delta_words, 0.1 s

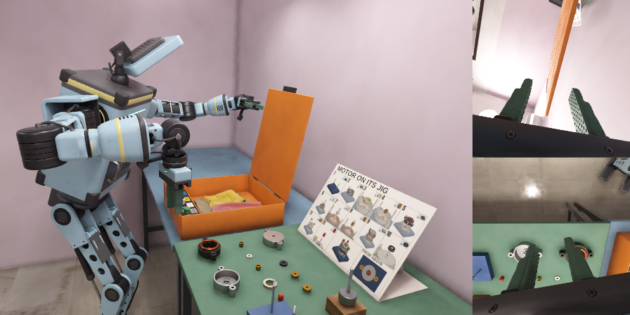R -154 397 850, 0 100 -1, -56 0 83, 36. L 111 214 1669, 36 0 -93, 92 16 36, 51. Base. Camera 642, 1 28 96, 100 -5 0

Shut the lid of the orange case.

R right 0 L right 1 near 1 tipaway 0 close 3 B500500500
